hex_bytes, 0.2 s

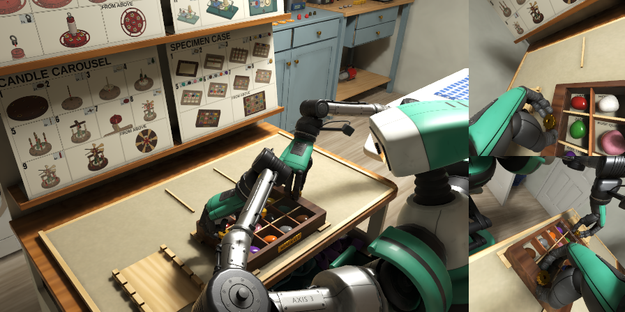R 173 636 913, -1 100 1, -50 1 -86, 29, tips 15 25 124, 23 69 126, 6 69 125, -10 40 65, -21 39 59. L -18 638 747, 2 100 0, 98 -2 -18, 30, tips 15 -25 125, 24 -70 126, 6 -69 125, -10 -40 66, -22 -40 59. Base. Camera 709, 0 50 87, 100 -1 0

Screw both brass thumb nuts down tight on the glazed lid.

7FD8028047F57FE44EB1D8008008008008008008008008008008008008008008008058097F9803809451B1680080080080080080080080080080080080080C80D807800800800
